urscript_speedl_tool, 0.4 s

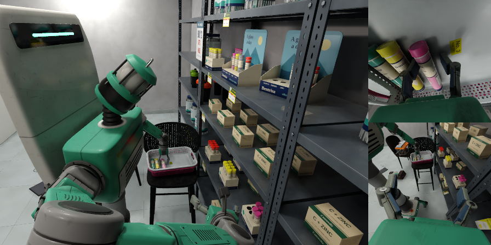R 101 509 531, -4 35 94, 97 25 -5, 116. L -146 1000 1474, 2 99 -14, 99 0 14, 47. Base. Camera 1742, 1 40 92, 100 -1 0

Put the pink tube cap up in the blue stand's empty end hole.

speedl(in_tool([0.000, 0.000, 0.000, 0.00, 0.00, 0.00]), a=5) # right
rq_move(0) # right
speedl(in_tool([0.000, 0.000, -0.002, 0.00, -0.01, 0.00]), a=5) # left
rq_move(255) # left
set_base([0.000, 0.000, 0.000])
